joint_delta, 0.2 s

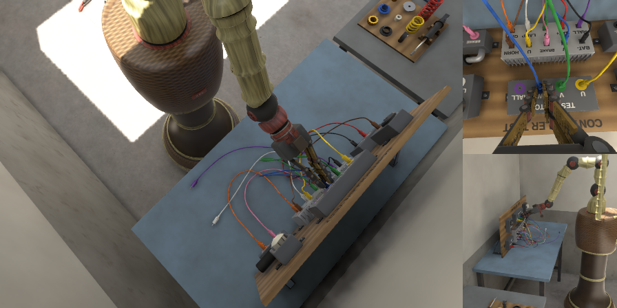R joints -11 -2 83 75 -2 -39 2, 688 136 263, 86 19 -47, -20 98 2, 11. Torso joints 415. Base. Camera 679 -135 1046, -25 12 -96, 55 83 -4

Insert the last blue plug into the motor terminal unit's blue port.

R500498500503501502498489
